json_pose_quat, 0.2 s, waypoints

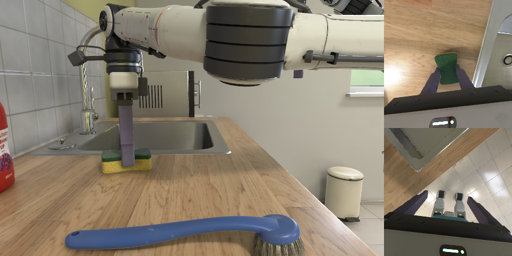R 366 68 1104, 0 0 -100, 0 -100 0, 128. L 505 483 936, 0 0 -100, 86 -50 0, 48. Camera 50 750 1085, 70 -70 -18, -71 -71 -1
{"right": {"position": [0.366, 0.068, 1.104], "rotation": [0.001, -1.000, 0.000, 0.000], "gripper": 0.128}, "left": {"position": [0.505, 0.483, 0.936], "rotation": [0.002, -0.867, -0.498, 0.000], "gripper": 0.048}}

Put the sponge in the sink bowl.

{"left": {"position": [0.511, 0.471, 0.963], "gripper": 0.046}}
